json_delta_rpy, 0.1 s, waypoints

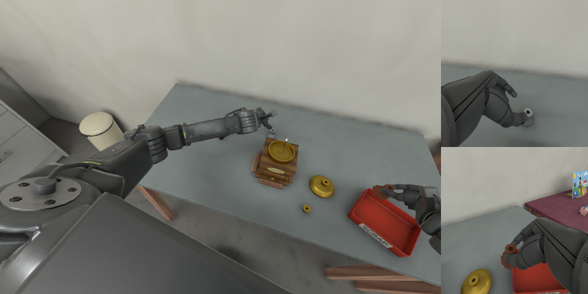R 479 -286 177, 45 46 -77, 71 -70 0, 7, tips 13 26 104, 13 53 105, 6 38 53, -9 36 47, -19 35 43. L 656 77 93, 37 -57 -74, -83 -55 1, 21, tips 13 -16 104, 13 -62 105, 5 -36 62, -8 -34 55, -18 -33 50. Base. Camera 119 30 626, 53 25 -81, 43 -90 0

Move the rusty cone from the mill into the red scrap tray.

{"right": {"position": {"x": -7.6, "y": -39.8, "z": -16.6}, "rotation": {"roll": -0.2, "pitch": 0.1, "yaw": -4.2}, "grip": 0.00, "thumb": {"thumb_x": 1.1, "thumb_y": 12.1, "thumb_z": -3.9}, "index": {"index_x": 1.6, "index_y": -12.5, "index_z": -4.0}, "middle": {"middle_x": 0.0, "middle_y": -0.5, "middle_z": 0.7}, "ring": {"ring_x": -0.2, "ring_y": 0.2, "ring_z": -0.1}, "little": {"little_x": 0.3, "little_y": 0.0, "little_z": -0.1}}, "left": {"position": {"x": 4.1, "y": 0.1, "z": -18.4}, "rotation": {"roll": 0.3, "pitch": -0.4, "yaw": 3.2}, "grip": 0.27, "thumb": {"thumb_x": -0.1, "thumb_y": 1.7, "thumb_z": 0.4}, "index": {"index_x": 0.0, "index_y": -1.9, "index_z": 0.3}, "middle": {"middle_x": 0.0, "middle_y": 0.0, "middle_z": -0.6}, "ring": {"ring_x": -0.1, "ring_y": 0.0, "ring_z": 0.2}, "little": {"little_x": 0.3, "little_y": 0.0, "little_z": -0.7}}, "base": {"forward": 0.3, "left": -0.3, "turn_left": 0.0}}
